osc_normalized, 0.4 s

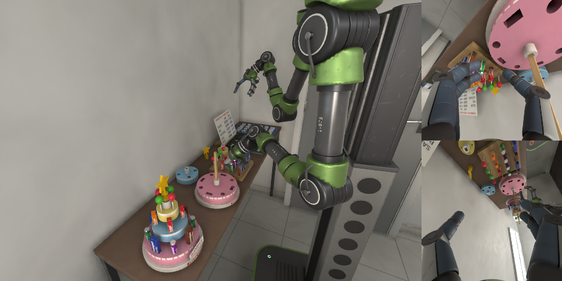R 409 -439 1262, 31 53 -79, -87 50 0, 100, tips 0 -59 146, 12 58 147, -12 58 147. L 368 -51 976, 26 -40 -88, 81 59 -2, 37, tips 0 28 145, 12 -27 147, -12 -27 147. Base. Camera 172 773 1514, 32 -85 -42, -94 -34 -5

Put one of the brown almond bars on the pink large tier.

[0.002, 0.000, -0.001, 0.000, 0.000, 0.000, -0.59, 0.000, 0.000, 0.000, 0.000, 0.000, 0.000, 0.000, 0.000, 0.000, -0.047, -0.243, -0.015, -0.014, -0.023, -0.433, 0.40, 0.000, 0.000, 0.000, 0.000, 0.000, 0.000, 0.000, 0.000, 0.000, 0.000, 0.000, 0.000]
